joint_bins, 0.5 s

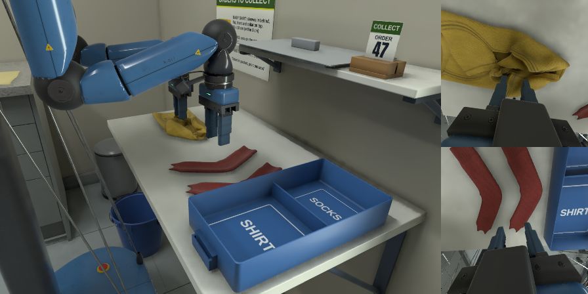R joints 9 -6 116 0 -110 -16, 386 -263 957, 0 0 -100, 12 -99 0, 41. L joints -16 2 94 0 -97 16, 434 114 884, 0 1 -100, 0 -100 -1, 31. Torso joints 806. Base. Camera 73 -860 1257, 43 79 -44, 88 -47 1

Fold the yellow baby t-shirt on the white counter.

128 128 128 128 128 128 111 128 128 113 128 142 128 83 128 128 128 128
